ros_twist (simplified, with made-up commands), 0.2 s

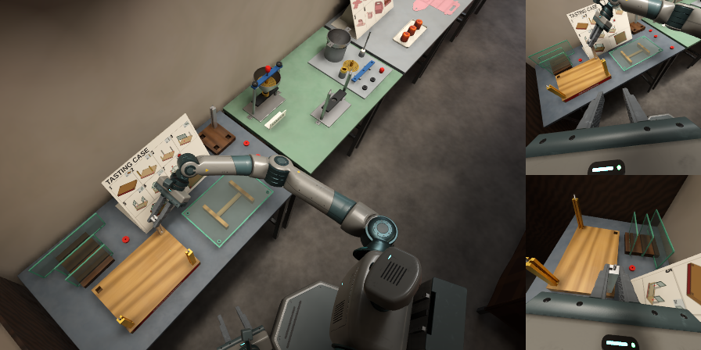R 852 -43 160, 29 71 -64, 93 -37 0, 20. L 454 187 322, 50 -50 -71, -71 -71 0, 45. Base. Camera 380 318 1437, 11 -47 -87, -94 -33 6

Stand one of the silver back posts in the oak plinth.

right_twist: {linear: {x: 0.000, y: -0.001, z: -0.026}, angular: {x: -0.03, y: 0.01, z: 0.01}}
right_gripper: {position: 0.000}
left_twist: {linear: {x: 0.000, y: 0.000, z: 0.000}, angular: {x: 0.00, y: 0.00, z: 0.00}}
left_gripper: {position: 0.045}
cmd_vel: {linear: {x: 0.000, y: 0.000}, angular: {z: 0.00}}
